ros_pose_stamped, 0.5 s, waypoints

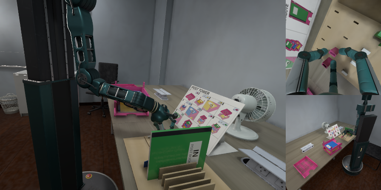R 488 123 827, 34 25 -91, -73 -54 -42, 36, tips 0 -27 152, 23 13 152, -22 13 152. Base. Camera 584 -561 1211, -32 91 -27, 94 35 7
pose: {position: {x: 0.4879, y: 0.1232, z: 0.8272}, orientation: {x: -0.872, y: 0.439, z: -0.099, w: 0.193}}
gripper: {position: 0.0359}
thumb: {thumb_x: 0.0000, thumb_y: -0.0266, thumb_z: 0.1521}
index: {index_x: 0.0227, index_y: 0.0131, index_z: 0.1525}
middle: {middle_x: -0.0224, middle_y: 0.0130, middle_z: 0.1523}
base: {forward: 0.0000, left: 0.0000, turn_left: 0.000}

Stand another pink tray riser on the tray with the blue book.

pose: {position: {x: 0.4959, y: 0.1291, z: 0.8049}, orientation: {x: -0.871, y: 0.442, z: -0.099, w: 0.192}}
gripper: {position: 0.0357}
index: {index_x: 0.0225, index_y: 0.0128, index_z: 0.1517}
middle: {middle_x: -0.0226, middle_y: 0.0129, middle_z: 0.1523}
